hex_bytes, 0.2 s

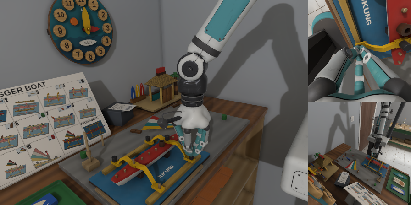R 88 352 528, -2 100 0, 40 0 92, 3, tips 0 -7 148, 8 -1 151, 5 10 148, -7 8 151, -11 -2 149. Base. Camera 432, -2 35 94, 100 6 0

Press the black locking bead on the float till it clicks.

8087FE7B4800800800FFF8007D38098307F781881982980F7E782380E7D27F080C800800800
